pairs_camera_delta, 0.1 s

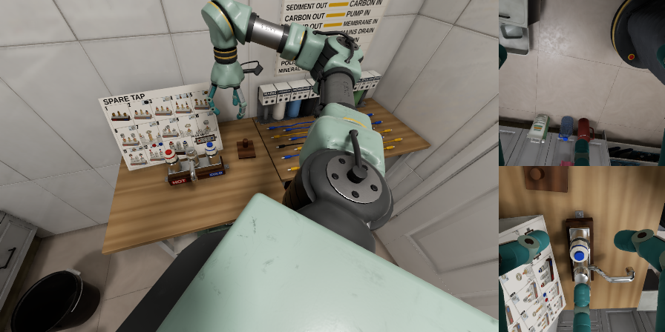R -61 -186 609, 0 63 77, -30 74 -60, 70, tips 0 -43 147, 37 21 146, -37 21 147. L -477 375 96, 0 64 77, 54 -65 54, 142, tips 0 82 147, 71 -41 147, -71 -41 147. Base. Head -57 50. Camera 651, 0 -63 -77

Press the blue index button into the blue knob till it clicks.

done
